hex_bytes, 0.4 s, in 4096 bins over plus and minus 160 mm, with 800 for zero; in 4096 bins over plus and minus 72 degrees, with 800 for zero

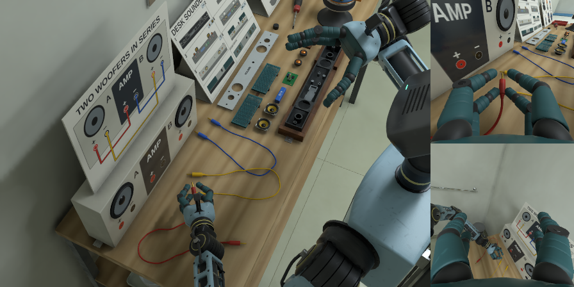R 176 648 636, -86 24 -45, -50 -35 79, 112, tips 19 -66 131, 19 66 131, -19 66 131, -19 -66 131. L -71 1188 686, -18 33 92, 98 0 19, 15, tips 19 15 131, 19 -16 131, -19 -12 131, -19 12 131. Base. Camera 1266, -1 81 58, 100 1 0

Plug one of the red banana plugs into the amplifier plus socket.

7FE8027FC8008008000008008008008008008008008008008008008008447478969A57BE760DD4800800800800800800800800800800800800800800800
